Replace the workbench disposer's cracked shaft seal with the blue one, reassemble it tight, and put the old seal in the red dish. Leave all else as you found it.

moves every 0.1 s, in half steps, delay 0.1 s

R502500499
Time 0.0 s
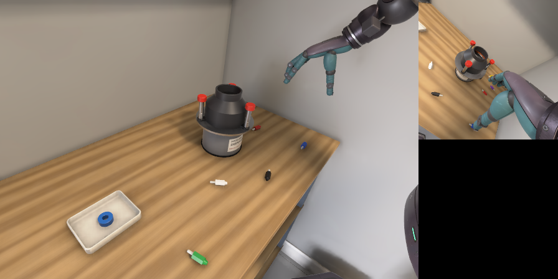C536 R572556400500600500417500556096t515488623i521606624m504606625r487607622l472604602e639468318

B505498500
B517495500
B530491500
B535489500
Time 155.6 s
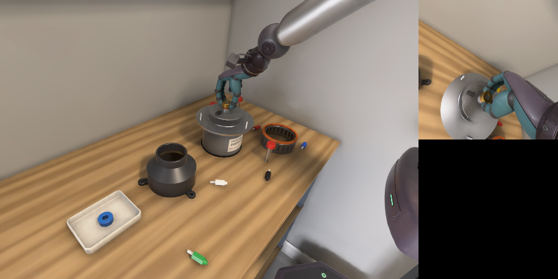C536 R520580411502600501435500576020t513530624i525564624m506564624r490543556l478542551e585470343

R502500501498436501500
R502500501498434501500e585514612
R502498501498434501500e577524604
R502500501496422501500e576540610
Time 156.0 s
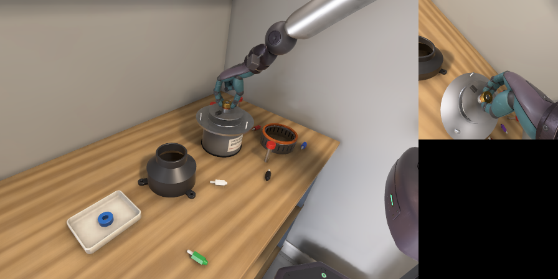C536 R520580411502600502410501544020t513530624i525564624m506564624r490543556l478542551e599470362

R502500499496404501500t503522492
R502498501496386501500
R502498501496376501500
R500498500496372499500
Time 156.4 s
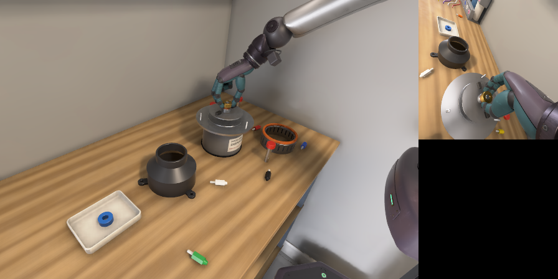C536 R520580411502600503401502485020t514530624i525565624m506564624r490543556l478542551e612479382

R502498499496370499500
R502498499496370499500
R502498499498372499500
R501498498497372497500t503522493i497488497
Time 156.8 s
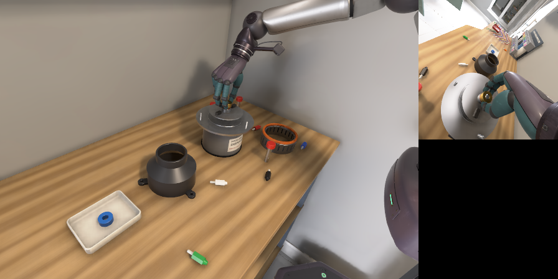C536 R520580411500600502434502425020t514530624i525565624m506564625r490543556l478542551e609496397

R503498497499372496500
R503498497497394497500
R503500497499438496500
hold
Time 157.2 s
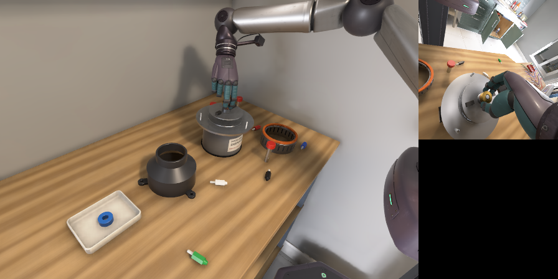C536 R520580411500600502509502400020t515529624i525565625m506564625r490543556l478542551e592510399

R506500498499494498500
hold
hold
hold
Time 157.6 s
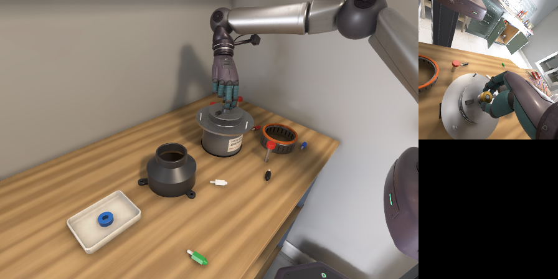C536 R520580411500600501515501401020t515529624i525564625m506564625r490543556l478542551e589512398

R504500499500506500500t502512497i498494499m500496499
R504500499500518500500t500501500i500500501m500499500
R504500499500554500500t500498500i500502500m500502500
R504500499501592502500t500496500i500504500m500504500
R504498501501620502500t501492499i500508499m500509500r500499502l500499501
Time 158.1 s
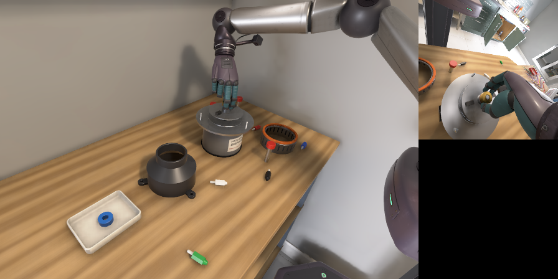C536 R520580411501600502503502400023t514527625i525566626m506565625r490543556l478542551e592510399

R504496499501630502500t501492499m500508500r500496504l501497503
R501496498501632502500t501495500i499504500m501505500r500499505l500499504
R501496498501632504500t500499500r500499503l501498504
R502496499501632504500r500501505l501499506
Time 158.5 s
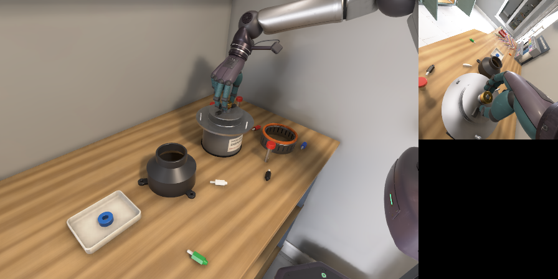C536 R520580411502600502434503425039t515519624i525573625m506573625r490540559l478540553e609496397

R504496499501630504500
R502498499501622504500
R502498499501614504500r500500502
R502498499503602503500
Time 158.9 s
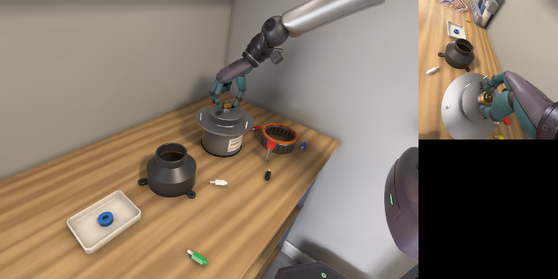C536 R520580411502600501400502494038t515520624i524573625m507573625r490541564l479539559e613479383

R502496499503586503500r500499501
R500494500502574501500r500499501e422468390
R501494502501568502500
R501496502501566502500e416494392
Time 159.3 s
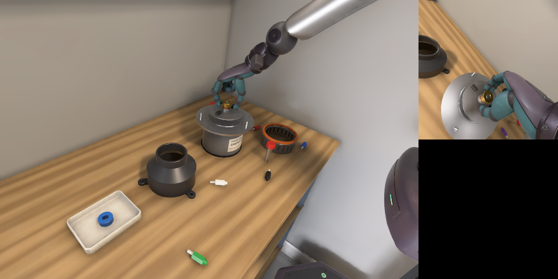C536 R520580411501600501412501548038t515520624i524573625m507573625r490541565l479539559e600470362

R500494500502566501500e413504386
R502494499502566501500
R502496499502568501500e422524396
R502496499502580499500
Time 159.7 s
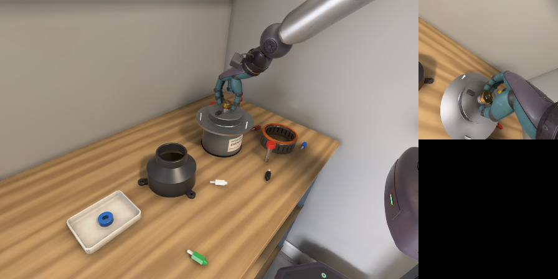C536 R520580411501600500438500579038t515520624i524573625m507573625r490540566l479539559e586470344

R501496502502598499500e406560392
R498494501504616501500
R500494500504626501500
R499496498504628501500
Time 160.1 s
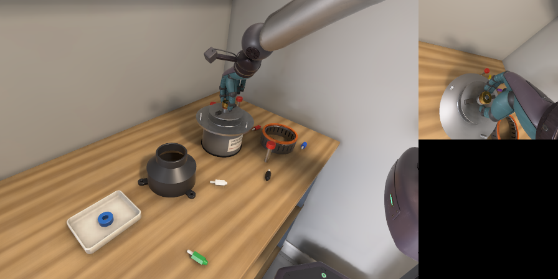C536 R520580411501600500490500599038t515520624i524573625m507573625r490540566l479539559e570479325

R502498499502630501500
R502502499501630502500
R502502499501630502500
R501502498498630501500
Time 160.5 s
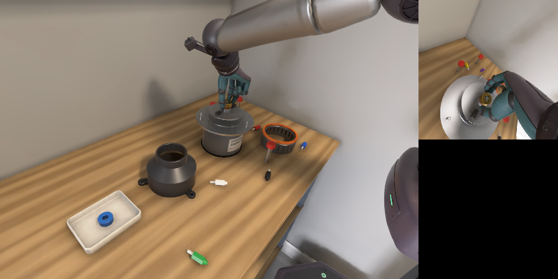C536 R520579411500600502564498577038t515520624i524573625m507573625r490540566l479539559e555496322

R503502497498630501500
R504502499498606501500
R506500498498564501500
hold
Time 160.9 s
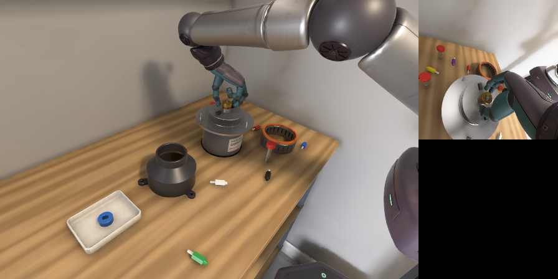C536 R520579412501600503599499511038t515520624i524573625m507573625r490540566l479539559e548510338

hold
hold
hold
R502500501
Rt500505500i500494500m500495500
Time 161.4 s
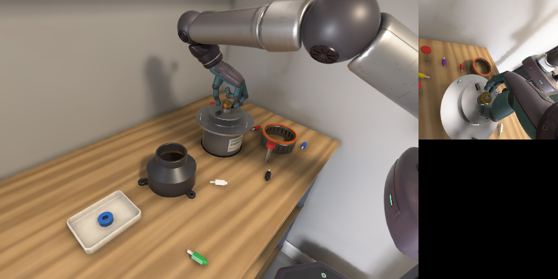C536 R520579411501600502600499499038t515520624i524573625m507573625r490540566l479539559e548512341

Rt500511500i500488500m500489500
R502500501500498500500t500511500i500488500m500489500
Rt500510500i500494500m500493500
R502500501500494500500t501502499m500500499
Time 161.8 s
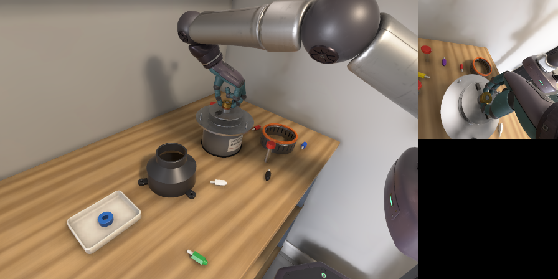C536 R520579411501600502600499500023t514527625i524565626m507565626r490540566l479539559e548512341

R502500501500486500500t502509497i499494498m499496498r500500498l500501499
R502500501500472500500t502516495i498490497m499493497r500500497l500500497
R502498501500438500500t502519494i498489496m500491497l501500497
R502498499499402498500t502519494i498489496m500491497r500500497l501500497
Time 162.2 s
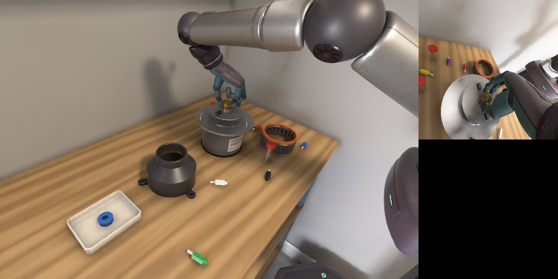C536 R520580411501600502599499512021t515528624i524564626m506565625r490540564l479539557e548511339

R504496499499378498500r500500497l501501498
R504496501499370498500l500500498
R504498501499370498500i498489497r500500497l500500498
R504498501499370498500
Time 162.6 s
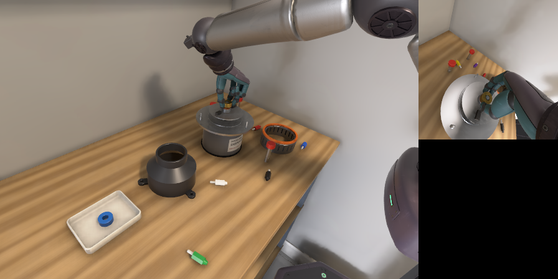C536 R520580411500600501566499575021t516528624i524563625m506564625r490540561l479539555e553499324

R504498501499370498500t500519494r500501497l500501498
R504498501499370498500
R504500501499380498500
R504500501500390500500r499501498l500501499
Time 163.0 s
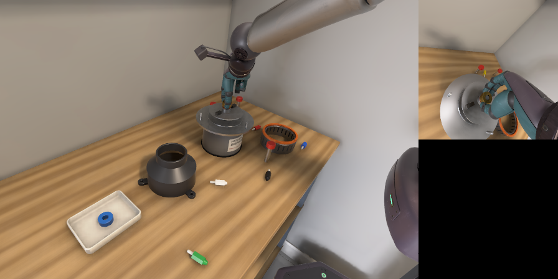C536 R520580411501600501492500600020t516528624i525563626m506564625r490541558l479540552e567482323

R504500501500402500500
R504500501500416500500e594458614
R504500501498428501500t499519494r500502499l500501499
R504500501498436501500e584488610
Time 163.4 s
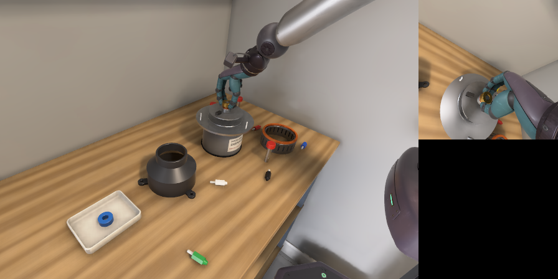C536 R520580411502600502437500578020t516528624i525563626m506564625r490542556l478541552e584471341

R504500501498436501500e585500612
R504500501498434501500e582512611
R505500503496432499500
R505500503496430501500e573532605
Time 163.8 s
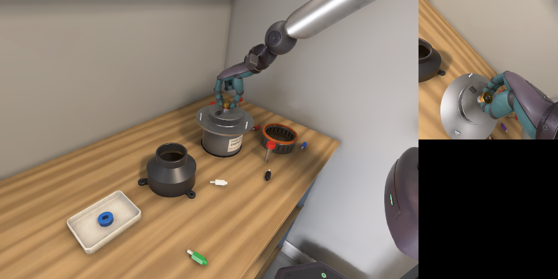C536 R520579411502600503412500547020t515528624i525563626m506564625r490543556l478542551e598469360

R504500501496418499500
R502500501496398499500t499518494
R502500501496380499500
R505498503496370501500
